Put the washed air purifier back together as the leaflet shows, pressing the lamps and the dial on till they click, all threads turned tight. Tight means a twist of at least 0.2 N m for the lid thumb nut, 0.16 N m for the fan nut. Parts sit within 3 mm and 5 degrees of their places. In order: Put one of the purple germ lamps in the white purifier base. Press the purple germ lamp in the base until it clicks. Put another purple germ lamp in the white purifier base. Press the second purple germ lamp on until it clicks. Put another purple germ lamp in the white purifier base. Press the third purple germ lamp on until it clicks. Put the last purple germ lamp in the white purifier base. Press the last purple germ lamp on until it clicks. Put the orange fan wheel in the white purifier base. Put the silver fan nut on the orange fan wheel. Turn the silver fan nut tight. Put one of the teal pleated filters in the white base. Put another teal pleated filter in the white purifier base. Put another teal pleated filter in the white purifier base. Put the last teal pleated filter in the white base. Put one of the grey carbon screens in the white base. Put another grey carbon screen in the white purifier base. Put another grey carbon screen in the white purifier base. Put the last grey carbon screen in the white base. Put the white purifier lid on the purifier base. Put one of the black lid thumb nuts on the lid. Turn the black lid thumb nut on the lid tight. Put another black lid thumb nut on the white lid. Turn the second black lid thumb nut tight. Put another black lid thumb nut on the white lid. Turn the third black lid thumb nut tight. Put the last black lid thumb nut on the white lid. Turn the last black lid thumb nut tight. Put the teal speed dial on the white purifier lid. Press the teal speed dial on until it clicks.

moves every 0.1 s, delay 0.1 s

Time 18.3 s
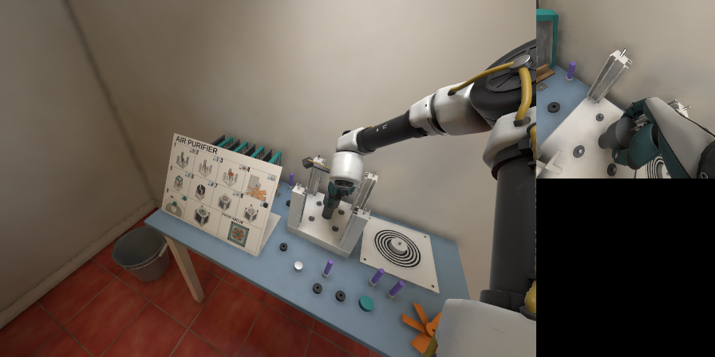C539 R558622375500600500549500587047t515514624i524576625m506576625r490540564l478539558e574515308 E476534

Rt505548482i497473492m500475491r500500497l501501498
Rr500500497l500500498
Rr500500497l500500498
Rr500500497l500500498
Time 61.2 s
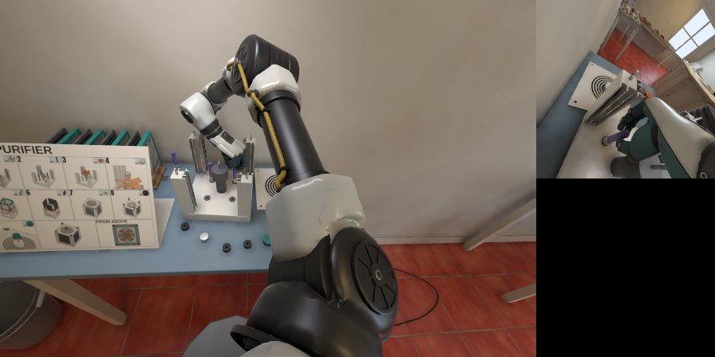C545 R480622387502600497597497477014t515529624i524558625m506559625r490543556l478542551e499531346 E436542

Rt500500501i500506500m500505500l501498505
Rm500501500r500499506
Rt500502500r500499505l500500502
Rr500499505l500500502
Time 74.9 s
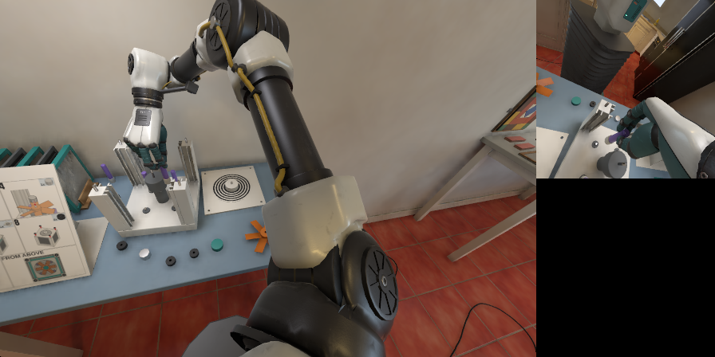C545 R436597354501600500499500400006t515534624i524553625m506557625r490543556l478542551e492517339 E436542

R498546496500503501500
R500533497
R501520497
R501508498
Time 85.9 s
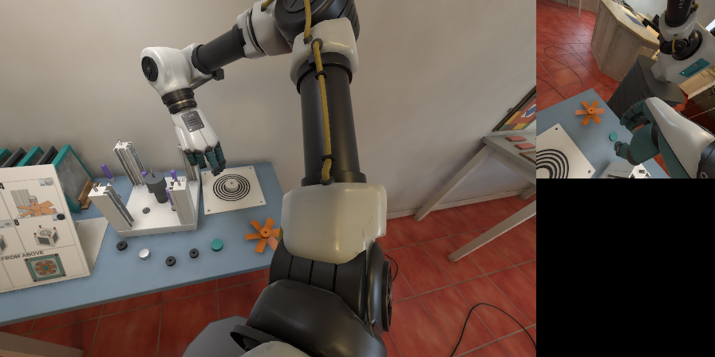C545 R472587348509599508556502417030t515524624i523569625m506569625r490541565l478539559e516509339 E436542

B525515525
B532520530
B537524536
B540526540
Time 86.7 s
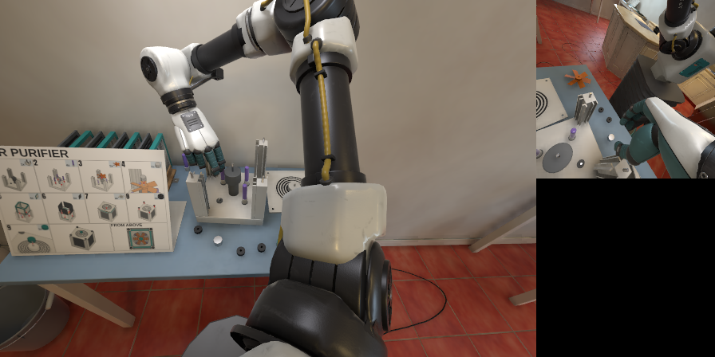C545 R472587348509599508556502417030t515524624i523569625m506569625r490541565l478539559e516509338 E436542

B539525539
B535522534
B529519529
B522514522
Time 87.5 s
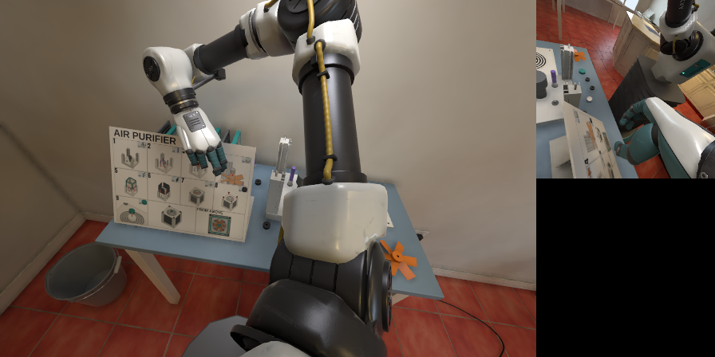C545 R473587349509599508556502417030t515524624i523569625m506569625r490541565l478539559e519510339 E436542

hold
hold
hold
hold
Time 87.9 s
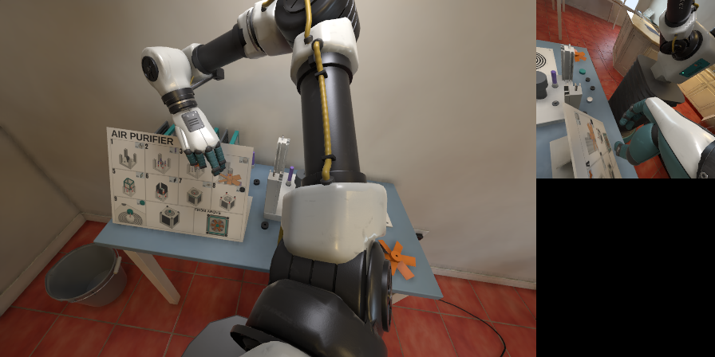C545 R472587348509599508556502417030t515524624i523569625m506569625r490541565l478539559e516509339 E436542

hold
hold
R501492499500498500500
R500485500501495499500
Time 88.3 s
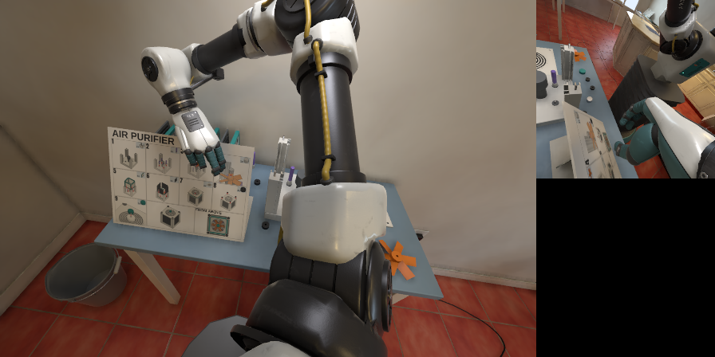C545 R472587348509599508556502417030t515524624i523569625m506569625r490541565l478539559e517509339 E436542

R500476506502491499500
R501471514502487499500
R502473525502485498500
R504479534502483498500
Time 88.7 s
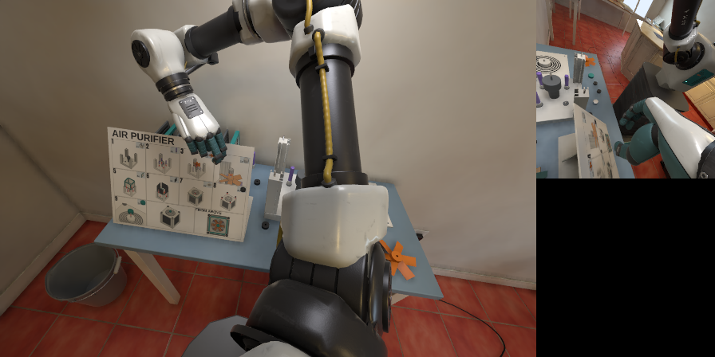C545 R472578352509599511566503425030t515524624i523569625m506569625r490541565l478539559e515505336 E436542

R506490540503482498500
R509499544503482498500
R511509544504483499500
R513515544504483499500
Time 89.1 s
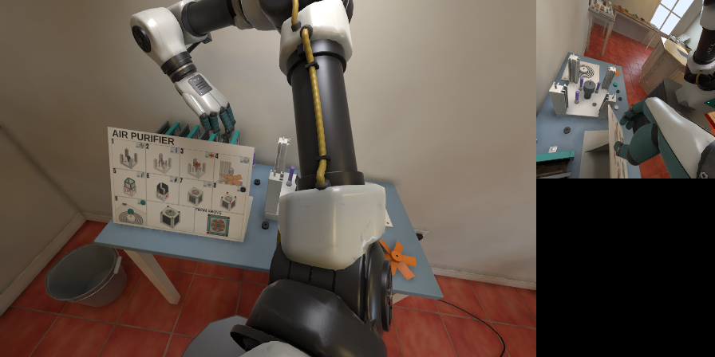C545 R474574369508598516583503445030t515524624i523569625m506569625r490541565l478539559e511505335 E436542

R515520543504483499500
R515523542504483499500
R516525540504483499500
R517525539504483500500
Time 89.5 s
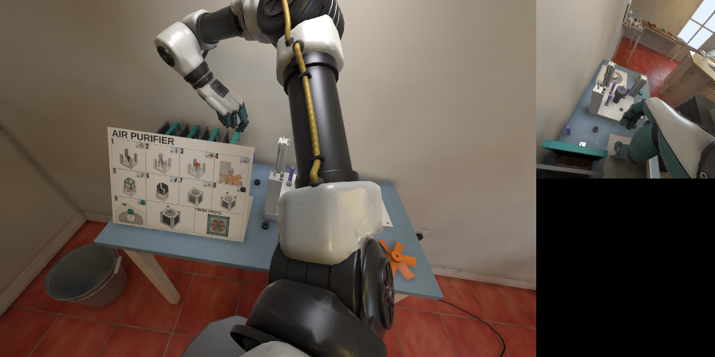C545 R480582389504597522595503468030t515524624i523569625m506569625r490541565l478539559e511511339 E436542

R518524536504482500500
R518523534504482500500
R518523530504482501500
R518524528504483501500
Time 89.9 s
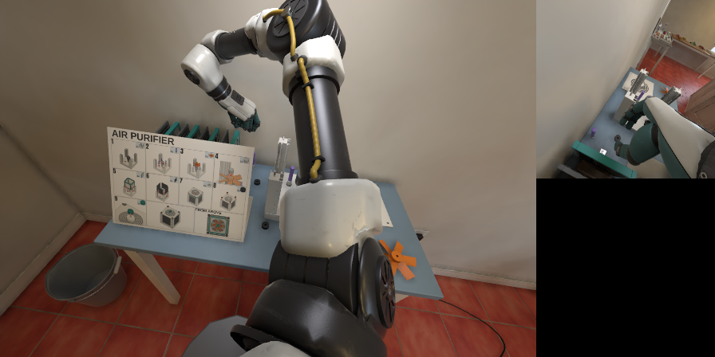C545 R487593405498596527600504493030t515524624i523569625m506569625r490541565l478539559e515517343 E436542

R517531525503483501500
R515537522503485501500
R511541515503489501500
R507539509502493501500
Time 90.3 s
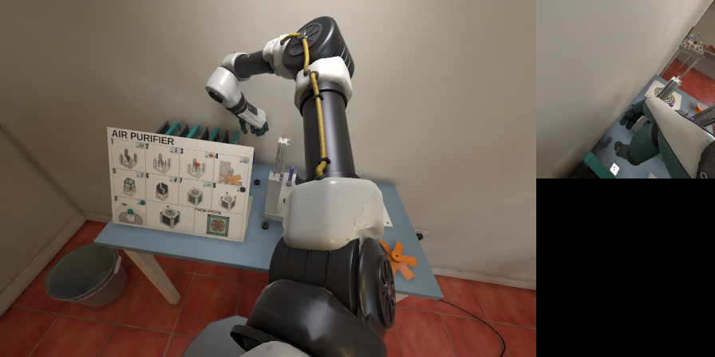C545 R493606417490595529598505518030t515524624i523569625m506569625r490541565l478539559e522525346 E436542

R504529503501496501500
R502518500
R501507498
hold
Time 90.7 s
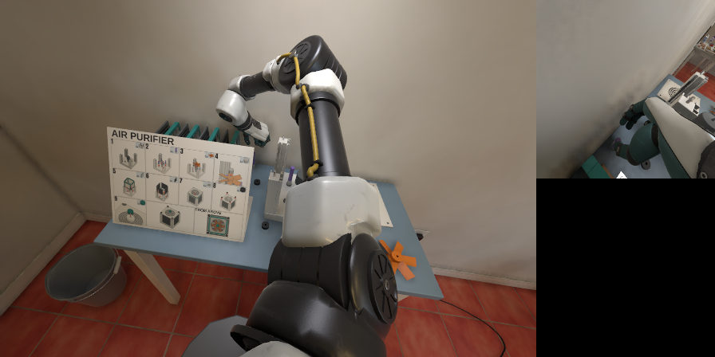C545 R495620420487595530597505525030t515524624i523569625m506569625r490541565l478539559e521531348 E436542

R501498498
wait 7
R500497498
hold
hold
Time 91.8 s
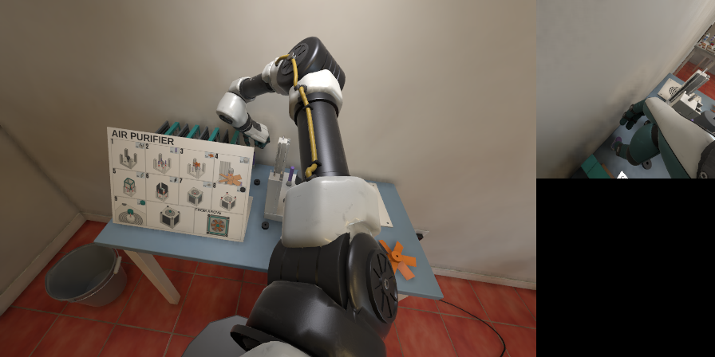C545 R495620420487594530597506525030t515524624i523569625m506569625r490541565l478539559e520531348 E436542

hold
R501502498
R501506498
R500512499
R500517499
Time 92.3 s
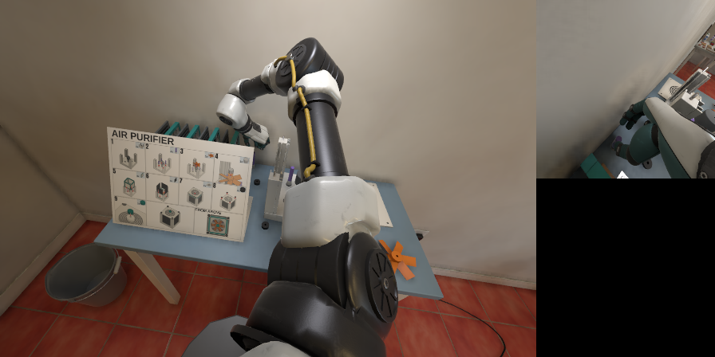C545 R495622420487594530597506525030t515524624i523569625m506569625r490541565l478539559e519532348 E436542

R500518499
R501516498
R501512498
R501508498
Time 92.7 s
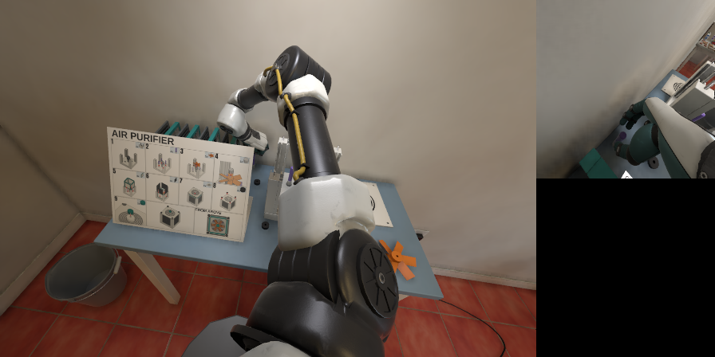C545 R495630420487594530597505525030t515524624i523569625m506569625r490541565l478539559e515535349 E436542

R501503498
hold
hold
Rt500504500i501495500m500496500
hold
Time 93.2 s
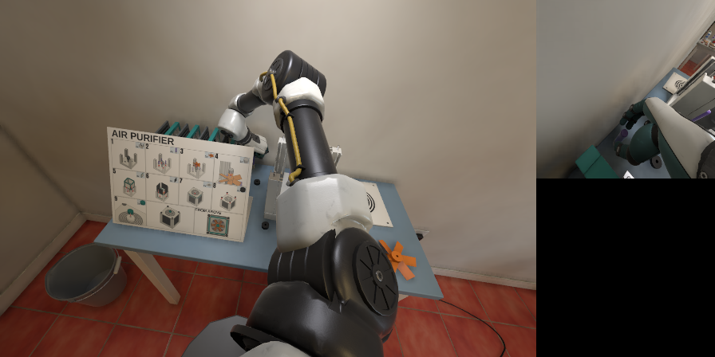C545 R495633420487594530597506525030t515524624i523569625m506569625r490541565l478539559e513536349 E436542

Ri500495500m500496500
Rt500503500i500495500m500496500
Rt500503500i500495500m500496500
Ri500494500m500496501
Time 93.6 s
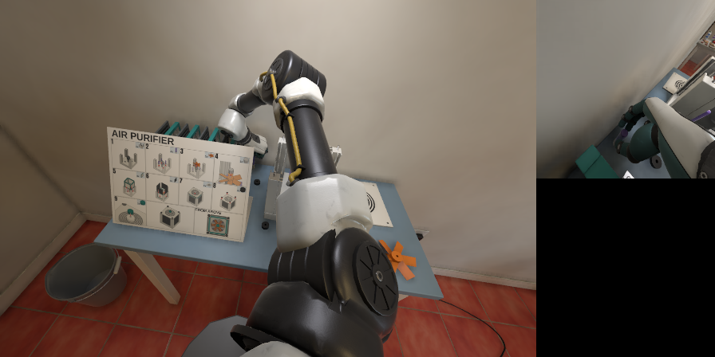C545 R495633420487594530597506525020t515528624i524563626m506564625r490541565l478539559e513536349 E436542

Rt500503501i500494500m500496501
Rt500503500i500494500m500495500
Rt500504500i500494499m500494499
Ri500495500m500496500
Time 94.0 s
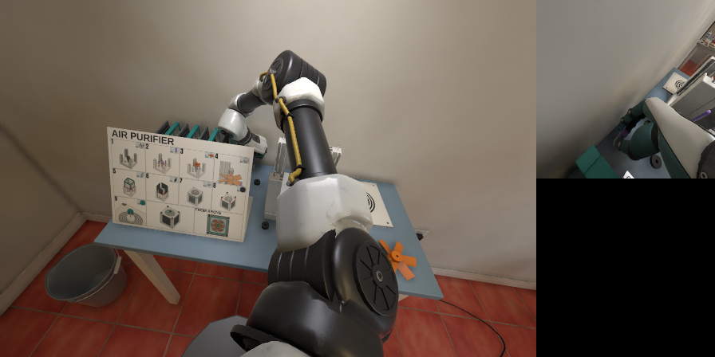C545 R495633420487594530597506525011t516531625i524555626m506559626r490541565l478539559e513536349 E436542

Rt500505499i499498499m500498499
Rt500510497i498497498m500497498r500500498l501500498
Rt501514496i498497498m500495497r500500497
Rt501510497m500496498l501500497
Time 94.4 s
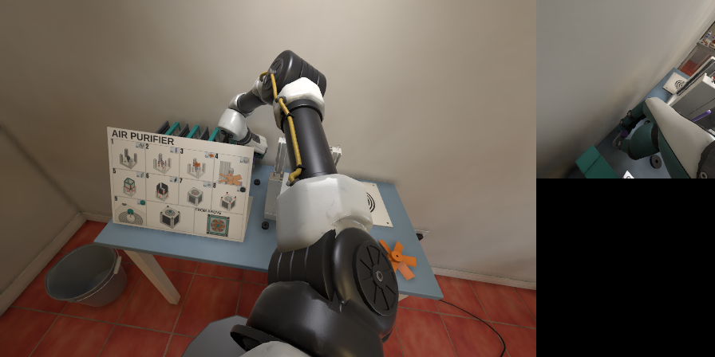C545 R495633420487594530597506525008t515532625i524553625m506557626r490541565l479539559e513536349 E436542

Rt500507498i500497499r500500497
Rr500500497l500500498
Rl500500498
Rr500500497l500501498
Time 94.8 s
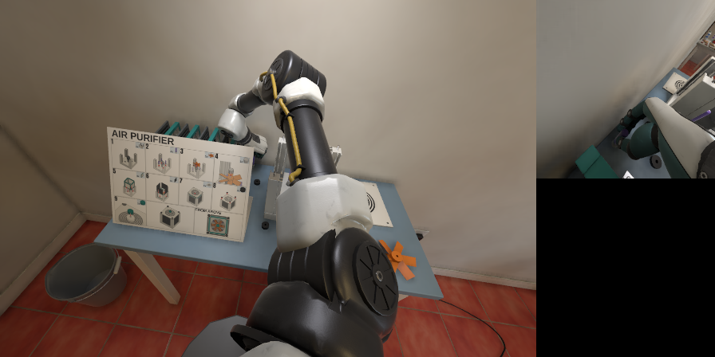C545 R495633420487594530597506525007t516534624i524554625m506558626r490541561l479539556e513536349 E436542

hold
Rr500501498l500501498
R500497498
R500492498
R501484497500501500500t500508498r499501498l500501499
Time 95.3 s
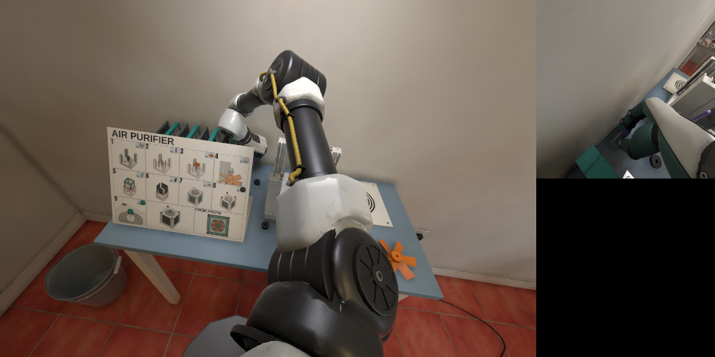C545 R495633420487594530597505525007t516534624i524553625m506558626r491541558l479541553e513536349 E436542

R501474493500505500500
R500467487500510500500m500495497l500501499
R499467482500514500500t500509497i499496498m499494497r500501499
R498470479500516500500t501510497
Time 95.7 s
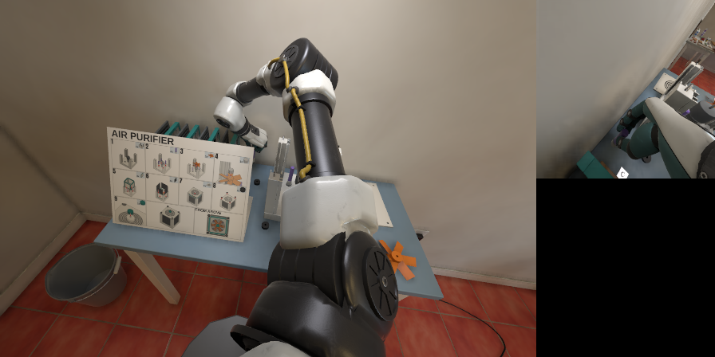C545 R495622417490594531599506515007t516534624i524553625m507558625r490542556l478542551e517532348 E436542

R496470479500518499500
R494470480500518499500
R491467481500518500500m500493497
R489464482500518500500
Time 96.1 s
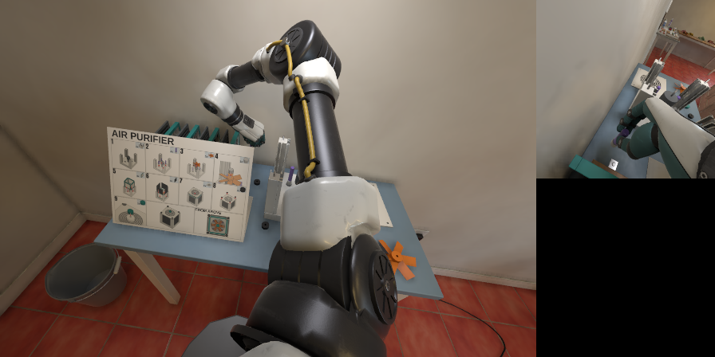C545 R493609409499594533599505489006t516534624i524553625m506558625r490543556l478542551e516526346 E436542

R486461482500517500500
R483461480500517500500
R482462476500518500500
R482464473500518500500
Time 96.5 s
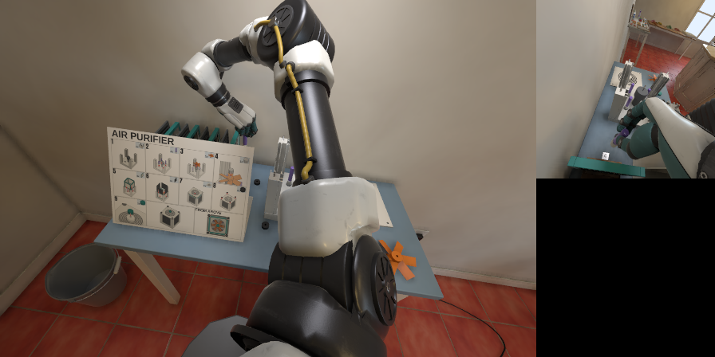C545 R487593401508594532593505463006t516534624i524553625m506557625r490543556l478542551e511519343 E436542

R483467469500517500500
R484470467500517500500
R487479472499516500500
R491488479499515500500t499509497m500494497
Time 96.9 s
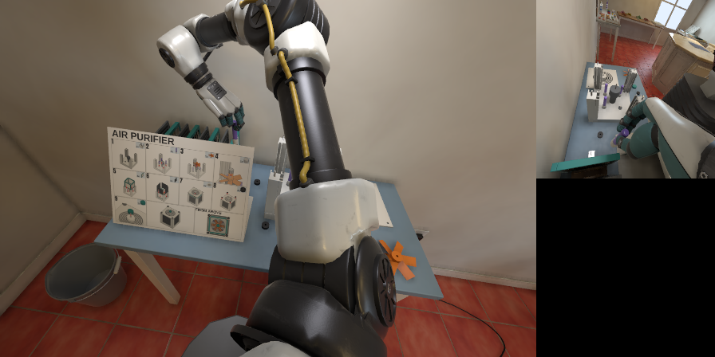C545 R480580388516594529580505440006t516534624i524553625m506557625r490543556l478542551e506513340 E436542

R495496488500511501500
R499500495500506501500
R501500498500503500500
R501499498
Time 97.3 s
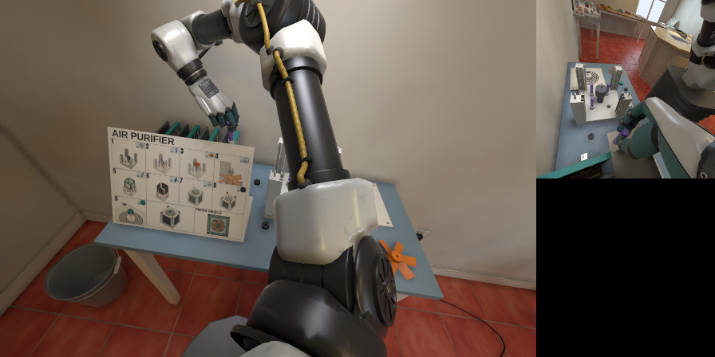C545 R478579384519595526571505430006t516534624i524553625m506558625r490543556l478542551e505512339 E436542

hold
hold
hold
B500501494
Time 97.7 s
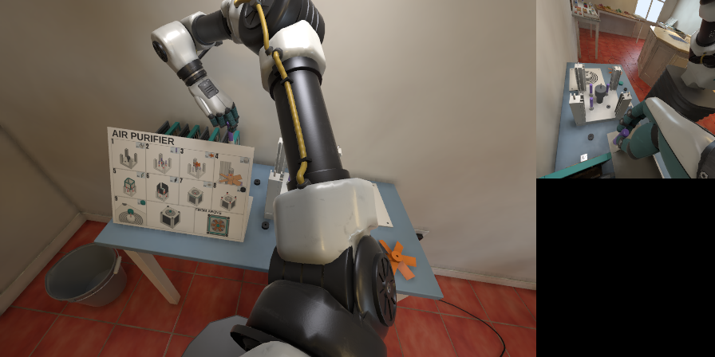C545 R478579384520594526571505429006t516534624i524553625m506558625r490543556l478542551e504512339 E436542

B500502483
B501503471
B501504460
B501506450
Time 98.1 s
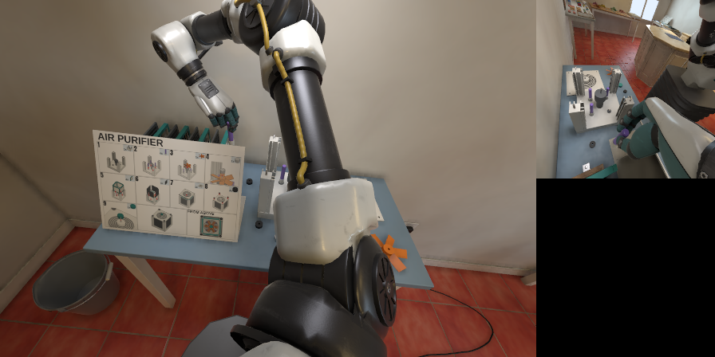C545 R478579384520594526571505429006t516534624i524553625m506558625r490543556l478542551e503512339 E436542

B501507441
B501507434
B501507429
B501508425
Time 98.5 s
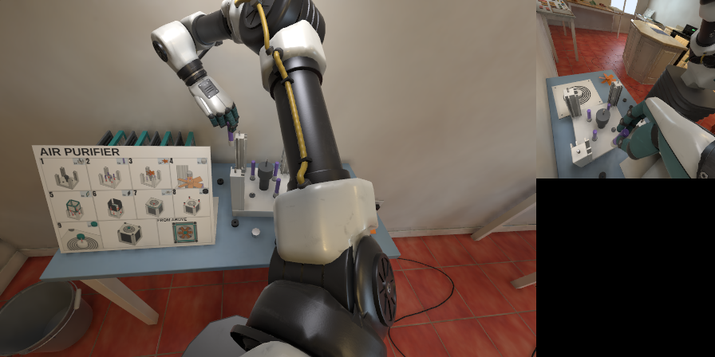C545 R478579384520594526571505429006t516534624i524553625m506558625r490543556l478542551e502512339 E436542

B501508424
B502508425
B502508427
B501508433
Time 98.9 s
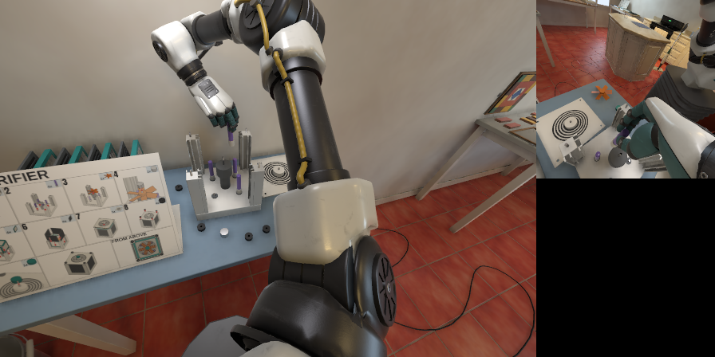C545 R478579384520594526571505429006t516534624i524553625m506558625r490543556l478542551e501512339 E436542

B501507438
B501506446
B501505456
B500503467
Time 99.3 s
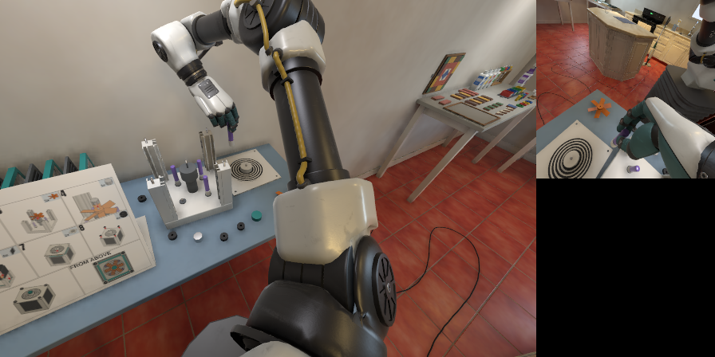C545 R478579384520594526571505429006t516534624i524553625m506558625r490543556l478542551e502513339 E436542

B500502479
B500501490
hold
hold
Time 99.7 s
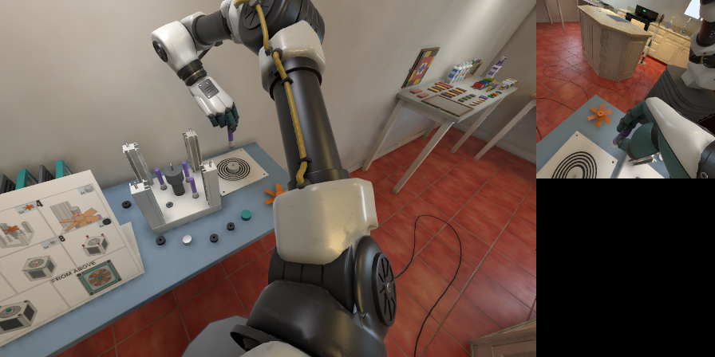C545 R478579384520594526571505429006t516534624i524553625m506558625r490543556l478542551e504513339 E436542

hold
hold
R501497497500502500500
R500495496500505500500
R497493491500510500500
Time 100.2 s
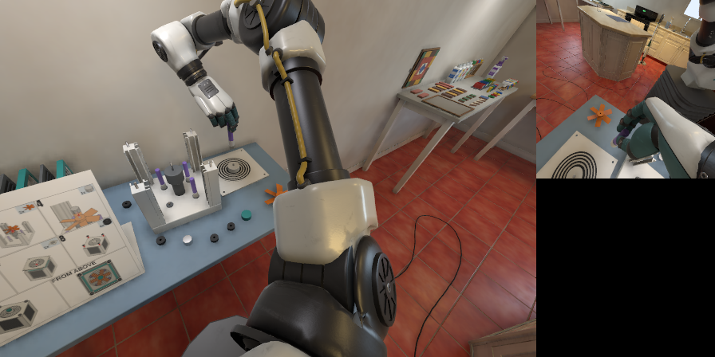C545 R478579384520594526570505429006t516534624i524553625m506558625r490543556l478542551e504513339 E436542

R495492483500514500500
R493491473500516500500
R490491465500518500500
R488492458500519500500
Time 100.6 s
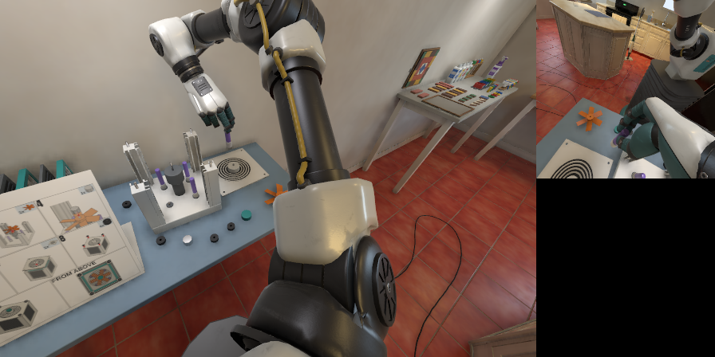C545 R476577377525594522555505417006t516534624i524553625m506558625r490543556l478542551e505512339 E436542

R487494455500518500500
R485495457500518501500
R484495463500519501500
R485496472500519500500
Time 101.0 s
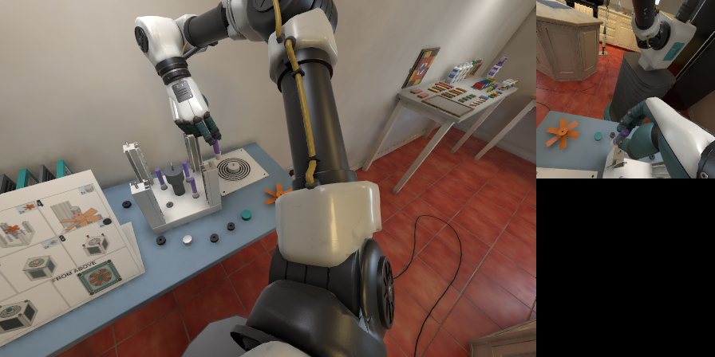C545 R470575359530594515531505405006t516534624i524553625m506558625r490543556l478542551e508508337 E436542

R485497479499519500500
R484498487499519501500
R484498494500518501500
R484498499500518501500
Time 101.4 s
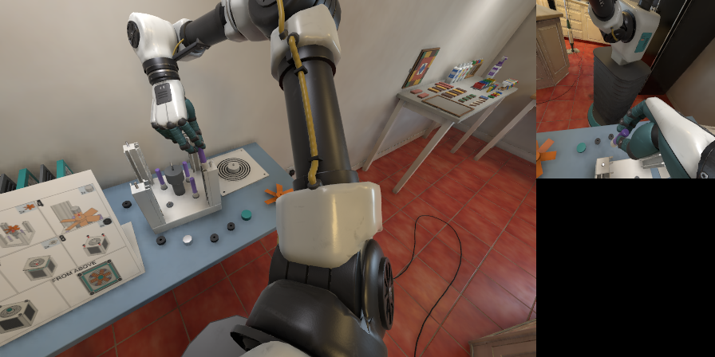C545 R463574350533594506503505400006t516534624i524553625m506558625r490543556l478542551e508507336 E436542

R484499503500518500500
R484500507500518500500
R484500510501518500500
R485500511501519500500
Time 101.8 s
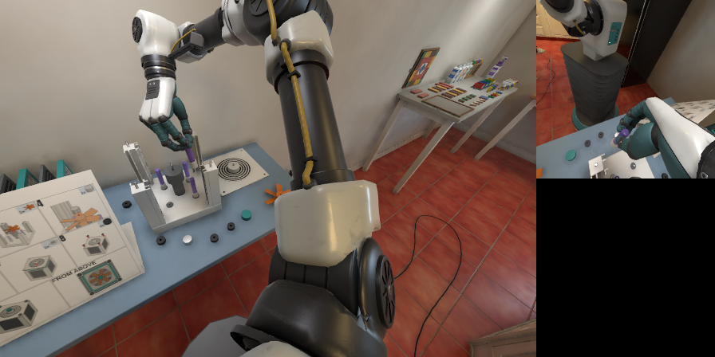C545 R456574351533594496476505403006t516534624i524553625m506558625r490543556l478542551e506509338 E436542

R484501511500519501500
R483503510500518501500
R483505508501518500500
R482507506501518500500
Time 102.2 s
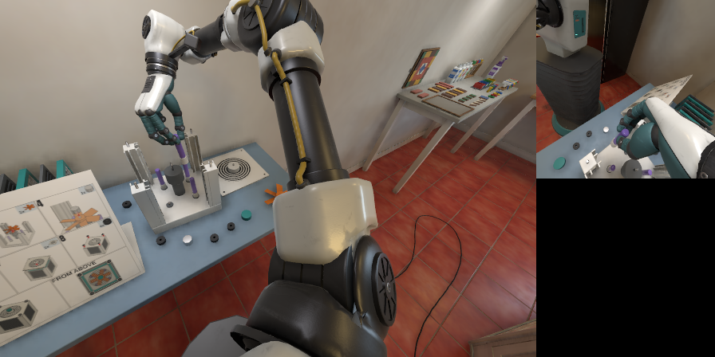C545 R448575356531594487450505414006t516534624i524553625m506558625r490543556l478542551e504513339 E436542

R482509504500518500500
R481512501500518501500
R480518499501518501500t499509497i499497499m500493496
R480526496501518500500
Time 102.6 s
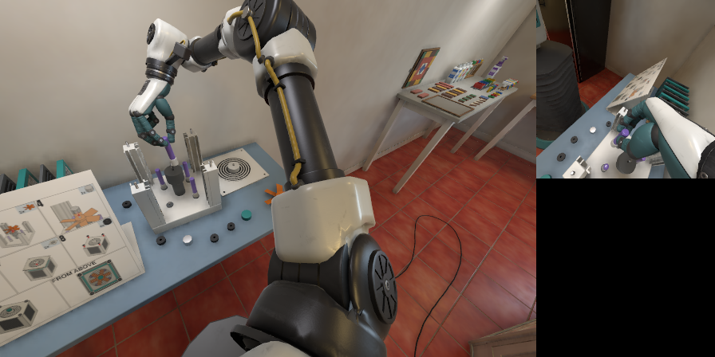C545 R440580358527594479428505431006t516534624i524553625m506558625r490543556l478542551e502516341 E436542

R480535494500517500500
R484544494500514501500
R489549495501511501500
R494547496501507501500
